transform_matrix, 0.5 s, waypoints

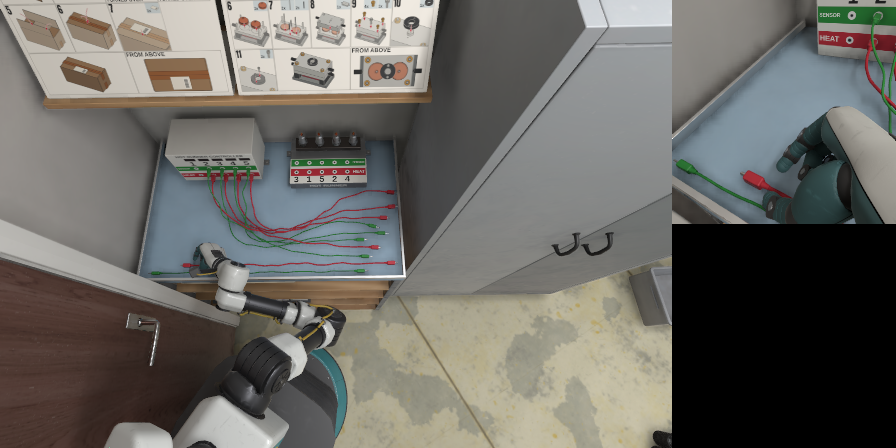R 433 -274 952, 48 50 -72, 72 -69 -1, 11, tips 15 29 124, 15 65 125, 6 43 74, -10 40 66, -21 39 60. Base. Camera -114 -293 2094, 20 -28 -94, -83 -56 -1
matrix: 0.502 0.720 0.480 0.433 0.513 -0.694 0.505 -0.274 0.696 -0.007 -0.718 0.952; gripper: 0.011; thumb: 0.015 0.029 0.124; index: 0.015 0.065 0.125; middle: 0.006 0.043 0.074; ring: -0.010 0.040 0.066; little: -0.021 0.039 0.060
base: 0.000 0.000 0.000

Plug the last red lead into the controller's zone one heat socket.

matrix: 0.507 0.716 0.481 0.468 0.511 -0.698 0.501 -0.257 0.694 -0.008 -0.720 0.916; gripper: 0.010; thumb: 0.015 0.029 0.123; middle: 0.007 0.044 0.073; ring: -0.010 0.040 0.065
base: 0.000 0.001 0.001
